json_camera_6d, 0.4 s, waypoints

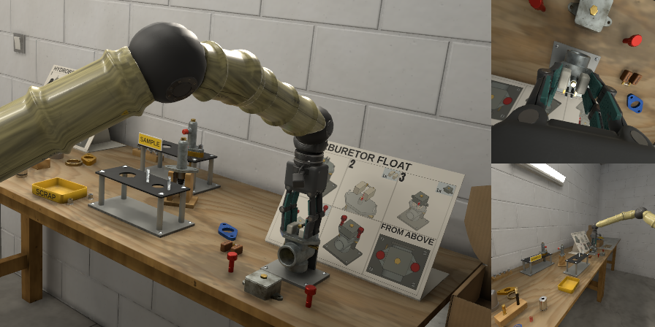R 123 139 1303, -9 96 28, -79 -24 56, 48. Base. Camera 595, 9 -96 -27
{"arm": {"position": [0.123, 0.139, 1.303], "rotation": [-0.603, 0.169, -0.779, -0.793, -0.235, 0.562], "gripper": 0.048}, "base": [0.000, 0.000, 0.000]}

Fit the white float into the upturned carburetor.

{"arm": {"position": [0.122, 0.141, 1.303], "rotation": [-0.610, 0.167, -0.774, -0.787, -0.237, 0.569], "gripper": 0.062}, "base": [0.000, 0.000, 0.000]}
